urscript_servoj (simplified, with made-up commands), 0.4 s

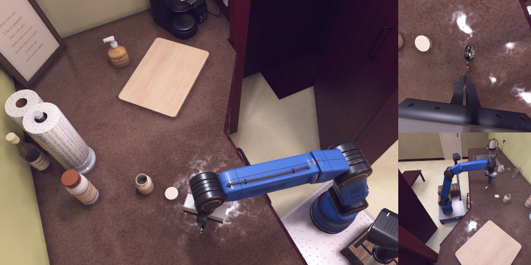R joints -70 16 64 4 95 -57, 495 593 995, -3 11 -99, -80 -60 -4, 7. Camera 244 720 2155, 42 -25 -87, -59 -81 -5
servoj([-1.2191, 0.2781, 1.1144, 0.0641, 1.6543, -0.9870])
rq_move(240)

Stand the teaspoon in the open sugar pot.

servoj([-1.0794, 0.2379, 1.1092, 0.2629, 1.4034, -0.9287])
rq_move(255)
